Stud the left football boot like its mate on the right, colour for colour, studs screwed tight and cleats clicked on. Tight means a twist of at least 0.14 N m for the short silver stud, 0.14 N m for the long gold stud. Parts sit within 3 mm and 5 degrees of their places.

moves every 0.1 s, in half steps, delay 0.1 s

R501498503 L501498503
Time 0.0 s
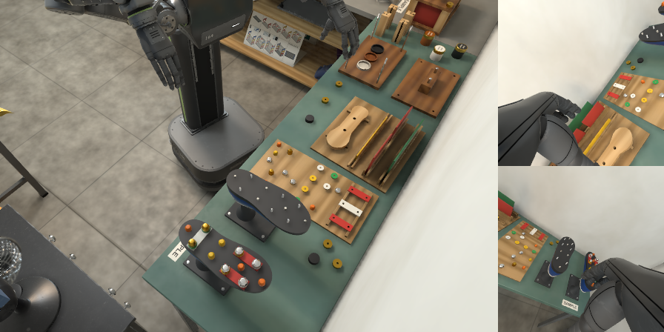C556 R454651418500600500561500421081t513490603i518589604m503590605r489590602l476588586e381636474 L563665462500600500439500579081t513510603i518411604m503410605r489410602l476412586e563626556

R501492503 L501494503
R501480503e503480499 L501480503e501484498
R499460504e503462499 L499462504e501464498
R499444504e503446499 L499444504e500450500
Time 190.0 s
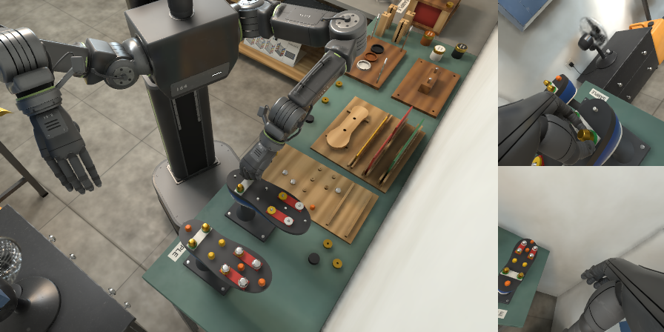C556 R429635339500600500553500415081t513490603i518589604m503590605r489590602l476588586e362620402 L505704378501600500578499562005t513473604i513448604m506462553r491465547l482465543e567649451

L500498503500420500500t499501500i500499500
L500500503500394500500t499501500i500499500e477424504
L498500504498384501500t500502500i500498500e474446491
L500498503498376501500
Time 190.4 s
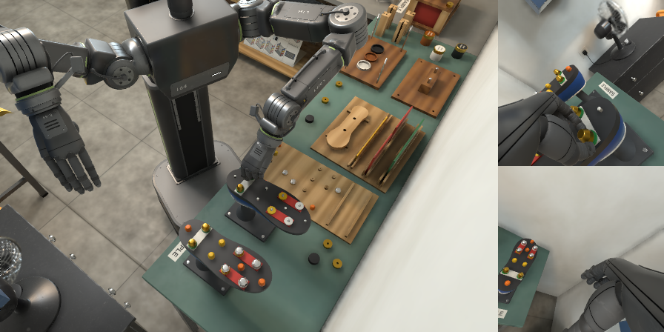C556 R429635339500600500553500415081t513490603i518589604m503590605r489590602l476588586e362620402 L505705378501600501555498584008t512475604i513446605m506462553r491465547l482465543e565641452

L500496500496368501500
L500494500494360500500t500501500e428462438
L499494498496356498500e399442429
L498496501497354497500t500502500m500501503r500501502l500501502e360416430
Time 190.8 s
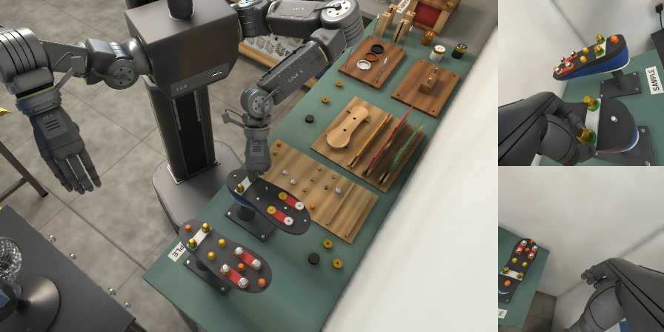C556 R429635339500600500553500415081t513490603i518589604m503590605r489590602l476588586e362620402 L505705379500600502485498599010t512476604i513444605m506462553r491465547l482465543e558636446

L500496503497354497500t500503500i500499500m500501506r500501505l500502505e337412437
L503496503497354497500t500495500i500503501m500501509r500501508l500502507
L503496503499352496500t500495500i500508501e356468450
L501498504500378497500i500504500e376482464
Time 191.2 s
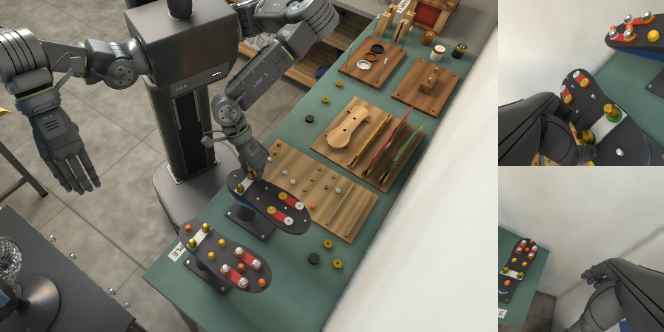C556 R429635339500600500553500415081t513490603i518589604m503590605r489590602l476588586e362620402 L505705378499600500417499556011t512477604i513444605m506464559r492466552l482467548e536623436

L498496504500422497500t501498499i500503499
L497498503500488500500t502491498i501505498m500500499r500500499l501500499e480498496
L500498503501556502500t502487496i502511496m500500497r500500497l501500498e553508512
L501498504501606502500t502485495i502515494
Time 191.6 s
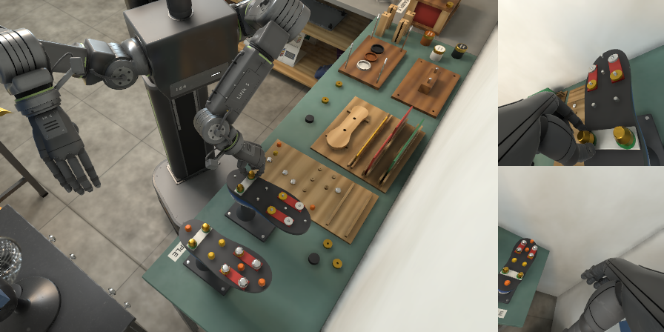C556 R429635339500600500553500415081t513490603i518589604m503590605r489590602l476588586e362620402 L505704378501600500400501508007t512475604i513448605m506463562r492466555l482467550e521621431

L501498504500632500500m500500497r500500498l501500498
L500498503498642501500t501485495i502513495m500500497r500500498l501500498e617512555
L497498503498646501500r500500498e630534562
L498498504498646501500i502513496m500500497r500500498l500500498
